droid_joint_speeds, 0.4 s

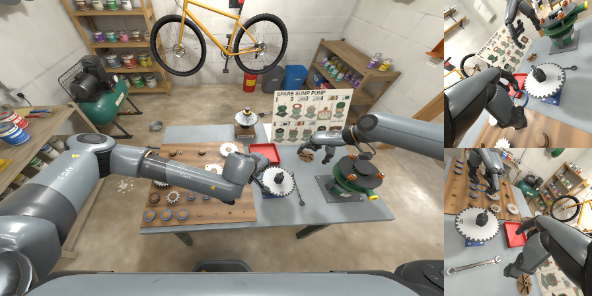R joints 35 98 -52 112 119 -39 -44, 503 -357 207, 0 0 -100, 60 80 0, 52, tips 17 0 124, 28 93 125, 6 44 75, -13 40 67. L joints 65 33 -92 116 18 -61 78, 439 -134 174, 8 -6 -100, -77 63 -10, 21, tips 17 -20 108, 26 -71 110, 6 -45 64, -14 -43 56. Torso joints 798. Base. Head 0 50. Camera 127 0 708, 64 0 -77, 0 -100 0

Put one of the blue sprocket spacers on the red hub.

[0.00, 0.00, 0.00, 0.01, -0.01, 0.01, 0.01, 0.46, 0.000, 0.000, 0.000, 0.000, 0.000, 0.000, 0.000, 0.000, 0.000, 0.000, 0.000, 0.000, 0.22, -0.52, 0.09, -0.51, 0.23, 0.15, -0.20, 0.94, 0.000, 0.000, 0.000, 0.000, 0.000, 0.000, 0.000, 0.000, 0.000, 0.000, 0.000, 0.000, 0.001, 0.000, 0.000, 0.000, 0.00, 0.00]
